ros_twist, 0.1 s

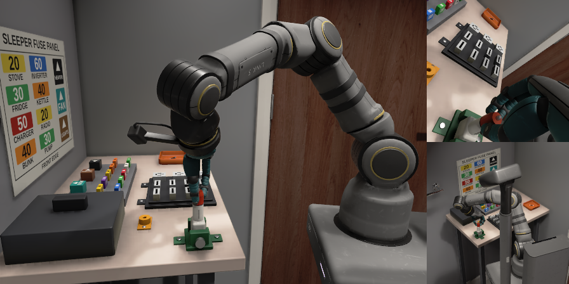R 410 153 970, 0 1 -100, -3 -100 -1, 12, tips 14 27 104, 21 51 105, 5 53 105. Base. Camera 314 630 1188, 14 -96 -24, -99 -15 2

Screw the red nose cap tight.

twist: {linear: {x: 0.006, y: 0.008, z: -0.002}, angular: {x: 0.00, y: -0.01, z: -2.04}}
gripper: {position: 0.000}
thumb: {thumb_x: 0.000, thumb_y: 0.000, thumb_z: 0.000}
index: {index_x: 0.000, index_y: 0.000, index_z: 0.000}
middle: {middle_x: 0.000, middle_y: 0.000, middle_z: 0.000}
cmd_vel: {linear: {x: 0.000, y: 0.000}, angular: {z: 0.00}}
